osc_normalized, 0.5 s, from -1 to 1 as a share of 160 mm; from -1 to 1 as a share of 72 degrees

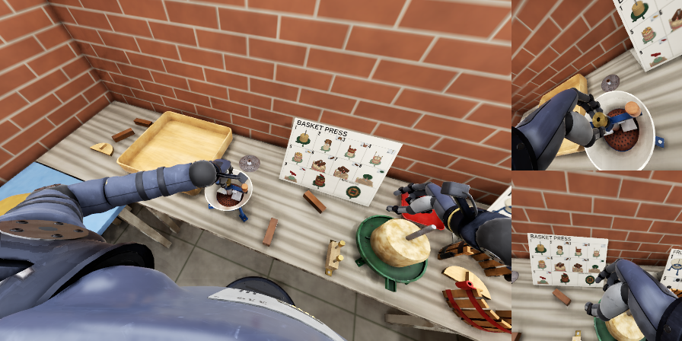R 449 -268 1100, 18 47 -87, 93 -37 0, 27, tips 15 18 125, 15 76 125, 6 44 74, -10 40 66, -21 39 60. L 451 238 956, -1 0 -100, -99 -16 1, 22, tips 13 -29 124, 24 -67 125, 5 -65 124, -10 -43 56, -22 -42 51. Base. Head 17 55. Camera 119 22 1568, 55 17 -82, 29 -96 0

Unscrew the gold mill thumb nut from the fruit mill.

[0.000, 0.000, 0.000, 0.000, 0.000, 0.000, 0.43, 0.000, 0.000, 0.000, 0.000, 0.000, 0.000, 0.000, 0.000, 0.000, 0.000, 0.000, 0.000, 0.000, 0.000, 0.000, 0.001, -0.006, 0.008, 0.006, -0.004, 0.394, 0.86, 0.000, 0.000, 0.000, -0.002, 0.008, 0.000, 0.004, -0.003, 0.006, 0.000, 0.000, 0.000, 0.000, 0.000, 0.000, 0.000, 0.000, 0.000, 0.000, 0.000]
